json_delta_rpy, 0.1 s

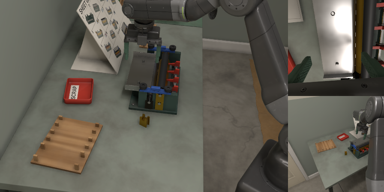R 663 -39 144, 0 0 -100, -86 -51 0, 100. Base. Camera 2 912 901, 44 -64 -63, -80 -59 5

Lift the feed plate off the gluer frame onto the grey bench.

{"arm": {"position": {"x": 2.2, "y": -3.5, "z": -7.1}, "rotation": {"roll": 0.0, "pitch": 0.0, "yaw": -0.3}}}
